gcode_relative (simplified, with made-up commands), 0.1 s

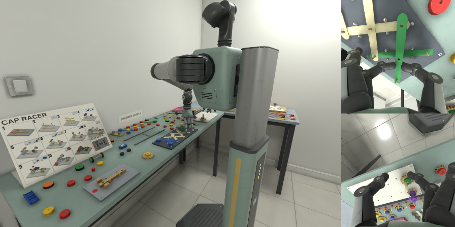R 348 -442 113, 1 0 -100, 11 99 0, 41, tips 0 -31 145, 23 102 129, 0 28 146, -23 102 129. L 378 -133 29, -5 4 -100, 78 -62 -7, 9, tips 0 15 129, 23 -83 143, 0 -12 131, -23 -91 139. Base. Camera -343 751 460, 69 -67 -27, -70 -71 -1

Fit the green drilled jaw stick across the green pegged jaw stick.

T1 G91 G1 X0.0 Y0.0 Z0.0 A0.0 B0.0 C0.0 S42.1
T2 G91 G1 X-0.5 Y-0.2 Z-0.3 A0.0 B0.0 C0.0 S0.0
